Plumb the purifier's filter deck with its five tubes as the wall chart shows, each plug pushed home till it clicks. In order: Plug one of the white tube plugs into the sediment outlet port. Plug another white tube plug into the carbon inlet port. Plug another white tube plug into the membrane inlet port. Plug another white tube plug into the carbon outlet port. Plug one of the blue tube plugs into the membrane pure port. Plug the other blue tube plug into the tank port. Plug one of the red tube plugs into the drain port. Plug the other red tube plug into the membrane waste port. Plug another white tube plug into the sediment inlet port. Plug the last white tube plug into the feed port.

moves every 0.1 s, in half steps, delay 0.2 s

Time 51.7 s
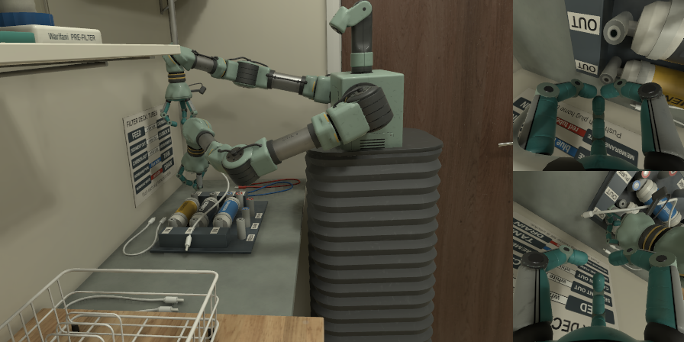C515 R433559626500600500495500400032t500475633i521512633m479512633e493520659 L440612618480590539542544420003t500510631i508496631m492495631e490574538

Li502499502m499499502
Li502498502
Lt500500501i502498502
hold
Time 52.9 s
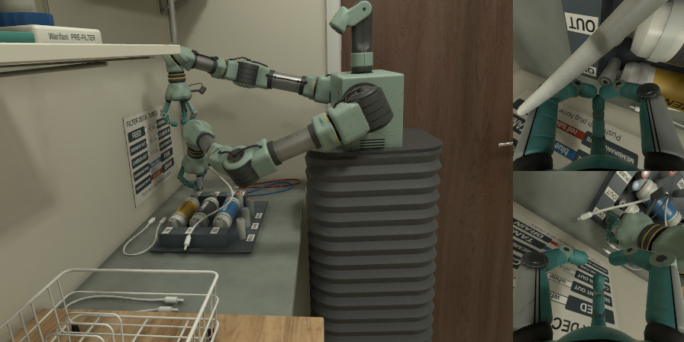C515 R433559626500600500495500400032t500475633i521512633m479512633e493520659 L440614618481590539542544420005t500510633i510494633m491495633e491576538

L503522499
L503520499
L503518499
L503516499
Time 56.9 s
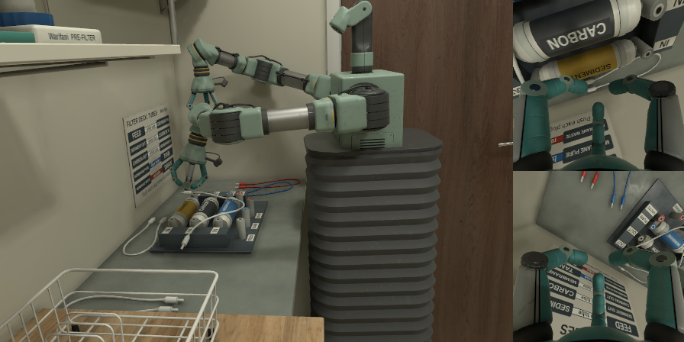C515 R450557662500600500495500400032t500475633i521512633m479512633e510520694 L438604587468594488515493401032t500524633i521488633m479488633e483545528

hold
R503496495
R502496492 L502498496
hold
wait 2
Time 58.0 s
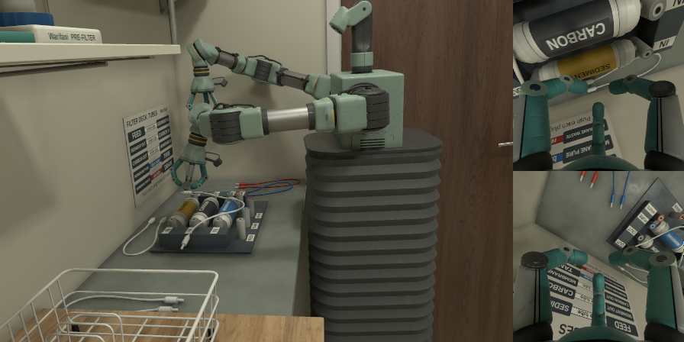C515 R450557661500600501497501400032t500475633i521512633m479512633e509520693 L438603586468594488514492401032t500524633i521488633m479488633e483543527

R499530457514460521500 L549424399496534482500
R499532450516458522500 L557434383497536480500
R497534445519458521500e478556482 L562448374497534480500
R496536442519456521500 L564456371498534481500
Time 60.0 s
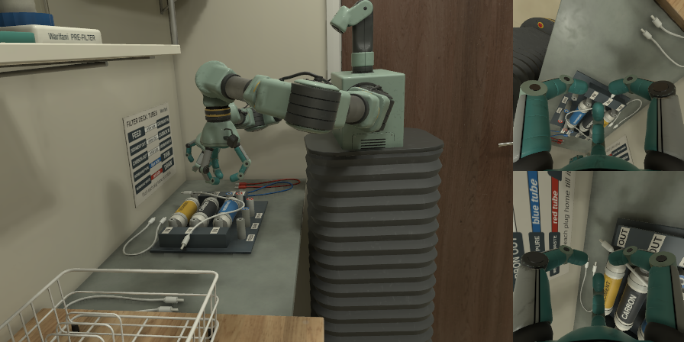C515 R442597621445579527568561460032t500475633i521512633m479512633e498565670 L479575500499600500440500420032t500524633i521488633m479488633e530526452

R496542500
hold
R501506503
hold
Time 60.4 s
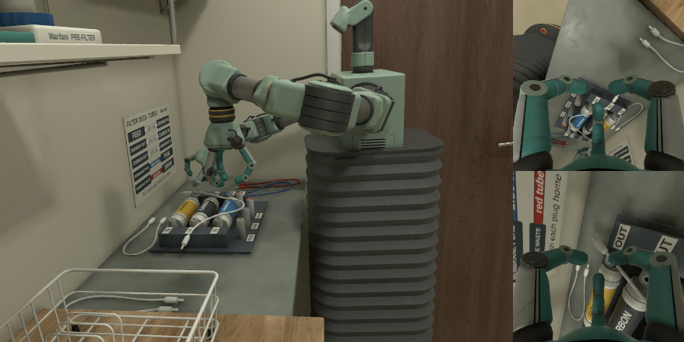C515 R440609620443577528569564467032t500475633i521512633m479512633e500575668 L482574495500600500439500421032t500524633i521488633m479488633e535526450

hold
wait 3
R504498506 L502498505
L501498507
hold
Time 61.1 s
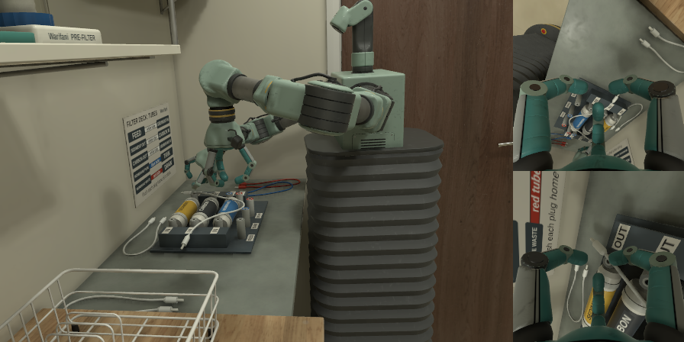C515 R440610620442577528569564467032t500475633i521512633m479512633e500575668 L482574495500600500439500421032t500524633i521488633m479488633e535526450

L502496505
R503496504
hold
hold
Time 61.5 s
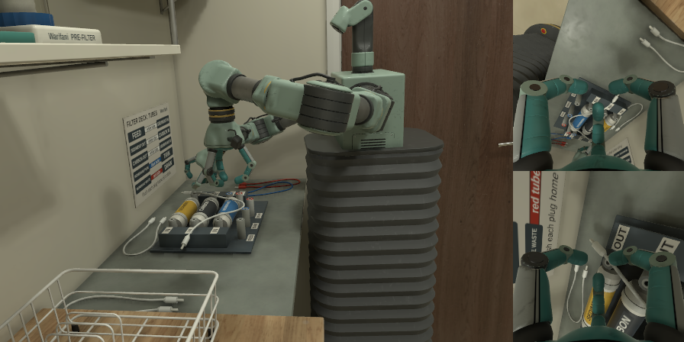C515 R440610620442577528569564467032t500475633i521512633m479512633e501575668 L481575495500600500439500421032t500524633i521488633m479488633e534526450

hold
R504496502507494499500
R504496502513486496500
R506496501524478492500
R508496502530472490500
R509496500535468489500
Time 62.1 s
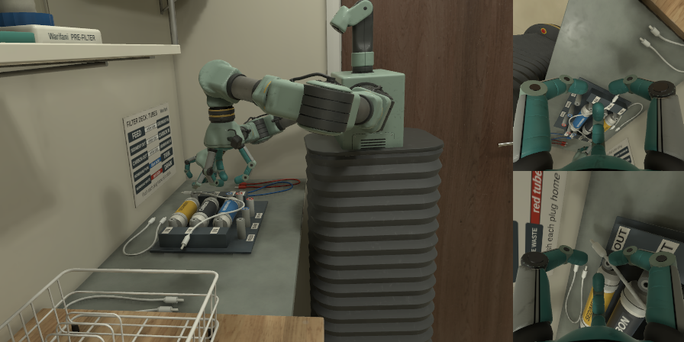C515 R440610620442576529570565470032t500475633i521512633m479512633e501575668 L481574495500600500439500421032t500524633i521488633m479488633e534526450

R509496500536466487500
R509498500539466486500
R511498501539466486500
R511498501539466486500e493494487
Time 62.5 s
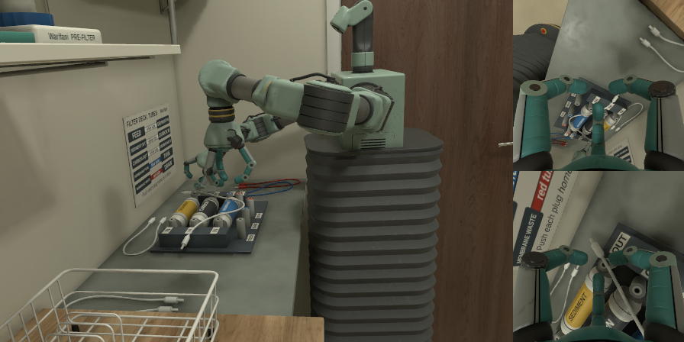C515 R441610620442574532577563493032t500475633i521512633m479512633e499573667 L481574495500600500439500421032t500524633i521488633m479488633e534526450

R511498501537466485500e495498488
R511498501537468485500
R513500502538468483500
R513500502538468483500
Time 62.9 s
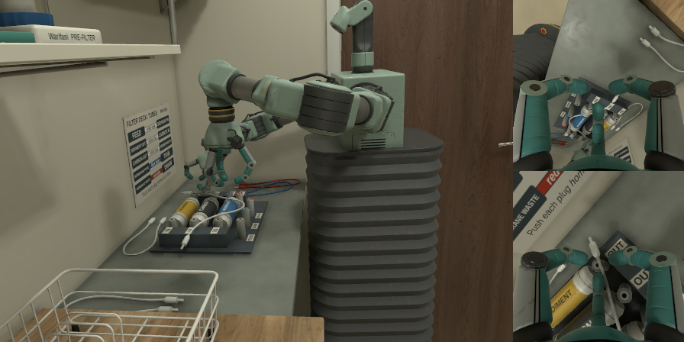C515 R442610620441572537581556520032t500475633i521512633m479512633e498571666 L481575495500600500439500421032t500524633i521488633m479488633e534526450

R513500502538468483500
R513500502538468483500
R513500500539470482500
R513500500539470482500e488474485
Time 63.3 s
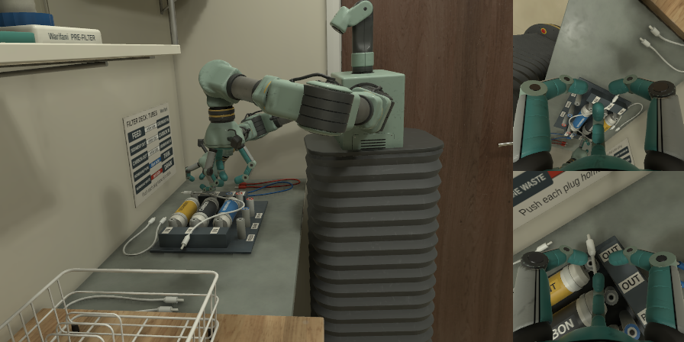C515 R443610620441569541579542544032t500475633i521512633m479512633e497570664 L481574495500600500439500421032t500524633i521488633m479488633e534527450

R513500500540470480500e484462483
R513498502538470479500e481450484
R513500502538470479500e484456483
R513500502538472479500e487466482
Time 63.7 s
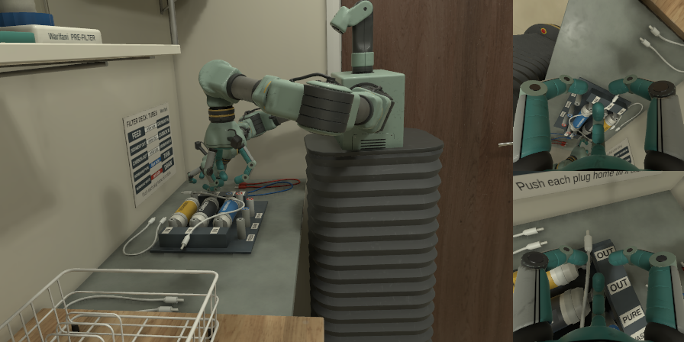C515 R445610620440566546572520566032t500475633i521512633m479512633e495565662 L481574495500600500439500421032t500524633i521488633m479488633e534526450

R513502502538472479500e489472478
R511502501538472479500e488468476
R510502503539472477500
R510502503537472476500
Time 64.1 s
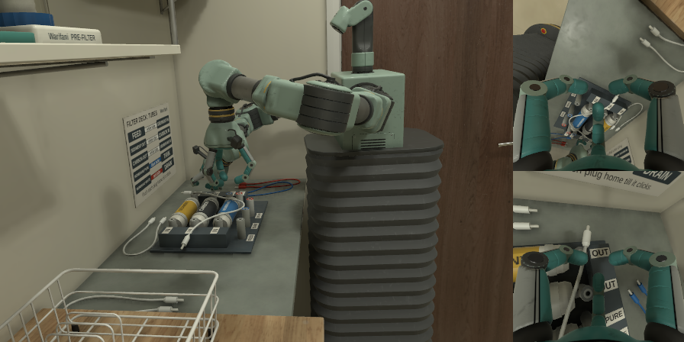C515 R446611620440564549563500577032t500475633i521512633m479512633e493560660 L481574495500600500439500421032t500524633i521488633m479488633e534526450

R510502503536474478500e493482478
R508502502533476479500e492478476
R507502504530480481500e493480478
R504506505523484485500
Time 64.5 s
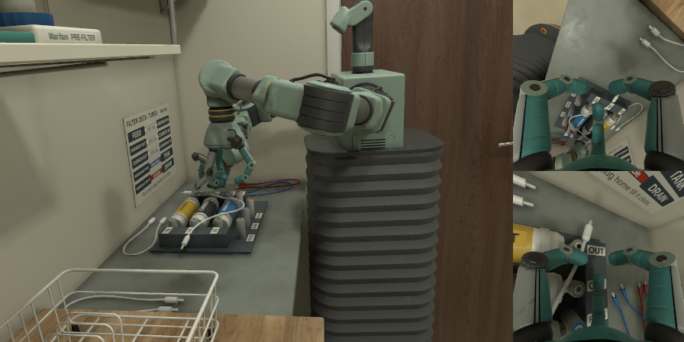C515 R447612621440561553550476584032t500475633i521512633m479512633e492556657 L481574495500600500439500421032t500524633i521488633m479488633e534526450

R504508506517490489500
R502506505510494494500
hold
hold
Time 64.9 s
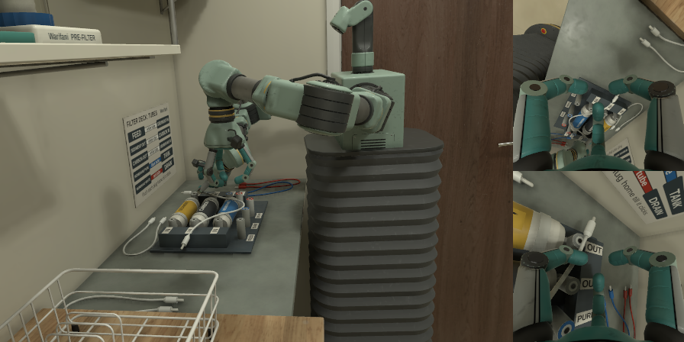C515 R448613621441558555538460583032t500475633i521512633m479512633e491553654 L481575495500600500439500421032t500524633i521488633m479488633e534526450

hold
hold
R503504511491490500500t500502499i498499499m502499499
R502510519482480500500t500505498i494496497m506496497
R500518527476472499500t500502499i498499499m502499499
